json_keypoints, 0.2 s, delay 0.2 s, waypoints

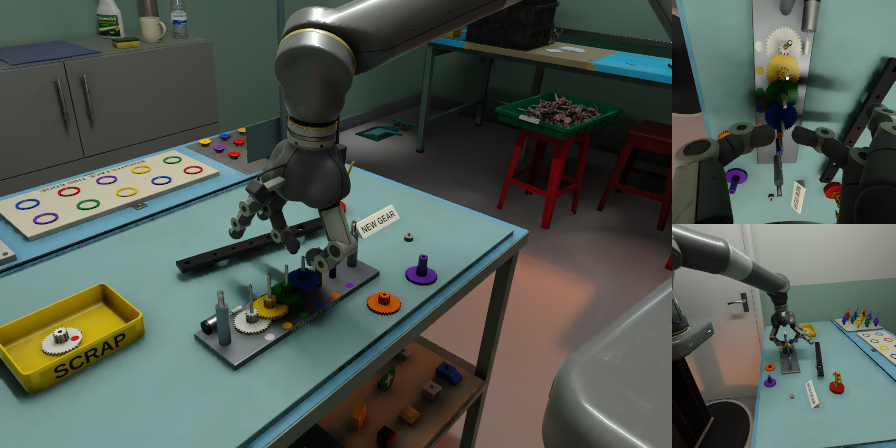R 553 109 91, 9 2 -100, 98 18 9, 19, tips 0 -23 158, 30 107 170, 0 19 160, -30 114 166. Base. Camera 34 471 493, 68 -55 -49, -62 -79 3
{"arm": {"points": [542.1, 107.2, 210.2, 534.3, 105.6, 88.9, 572.0, 112.6, 92.6], "thumb": [0.0, -22.5, 157.7], "index": [30.3, 106.5, 170.2], "middle": [0.0, 19.4, 160.4], "ring": [-30.3, 114.2, 165.9]}, "base": [0.0, 0.0, 0.000]}

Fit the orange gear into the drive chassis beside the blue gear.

{"arm": {"points": [525.7, 79.1, 220.3, 518.1, 73.9, 98.9, 551.1, 97.1, 102.6], "thumb": [0.0, -23.9, 157.8], "index": [30.3, 123.1, 157.5], "middle": [0.0, 20.2, 160.5], "ring": [-30.3, 124.7, 156.7]}, "base": [0.1, 0.0, 0.001]}
